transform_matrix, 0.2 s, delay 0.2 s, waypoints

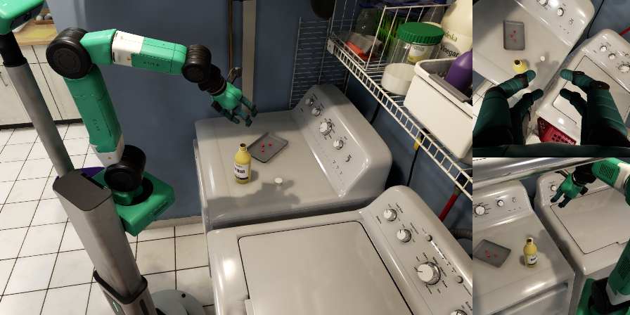R 348 -265 1366, 50 -26 -82, -12 -97 23, 39, tips 18 -32 147, 18 22 147, -18 22 147, -18 -22 147. Camera -363 -747 1940, 61 44 -65, 59 -81 0
matrix: 0.855 -0.125 0.504 0.348 0.012 -0.966 -0.259 -0.265 0.519 0.227 -0.824 1.366; gripper: 0.039; thumb: 0.018 -0.032 0.147; index: 0.018 0.022 0.147; middle: -0.018 0.022 0.147; ring: -0.018 -0.022 0.147

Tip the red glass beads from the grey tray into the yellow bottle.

matrix: 0.766 0.342 0.545 0.414 0.509 -0.840 -0.187 -0.257 0.394 0.421 -0.817 1.324; gripper: 0.009; thumb: 0.018 -0.017 0.144; index: 0.018 0.005 0.142; middle: -0.018 0.005 0.142; ring: -0.018 -0.004 0.142
